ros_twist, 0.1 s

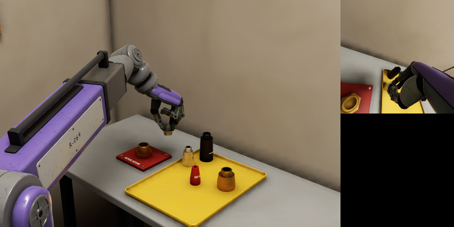R 633 307 932, 0 0 -100, 93 -36 0, 12, tips 16 33 122, 24 60 122, 6 59 123, -8 28 66, -17 31 58. Base. Camera -109 -681 1483, 56 73 -39, 79 -61 -1

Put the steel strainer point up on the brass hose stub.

twist: {linear: {x: -0.071, y: 0.204, z: -0.065}, angular: {x: 0.00, y: 0.00, z: 0.00}}
gripper: {position: 0.000}
thumb: {thumb_x: 0.000, thumb_y: 0.000, thumb_z: 0.000}
index: {index_x: 0.000, index_y: 0.000, index_z: 0.000}
middle: {middle_x: 0.000, middle_y: 0.000, middle_z: 0.000}
ring: {ring_x: 0.000, ring_y: 0.000, ring_z: 0.000}
little: {little_x: 0.000, little_y: 0.000, little_z: 0.000}
cmd_vel: {linear: {x: 0.000, y: 0.000}, angular: {z: 0.00}}
